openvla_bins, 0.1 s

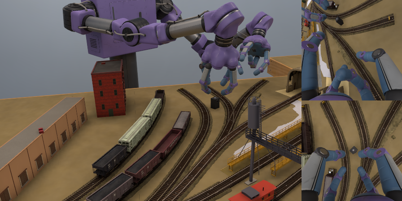R 246 -56 1117, 0 77 63, 61 50 -62, 59, tips 0 -39 179, 39 0 179, 0 39 179, -39 0 179. L 441 -131 1332, -33 90 -30, -80 -10 59, 45, tips 0 33 179, 110 0 179, 0 -32 179, 26 0 114. Camera 464, -6 -93 -35

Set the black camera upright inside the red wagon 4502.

130 129 134 129 127 129 77 128 128 128 128 128 128 128 128 128 128 128 128 128 128 129 127 128 127 59 128 128 128 128 128 128 128 128 128 128 128 128
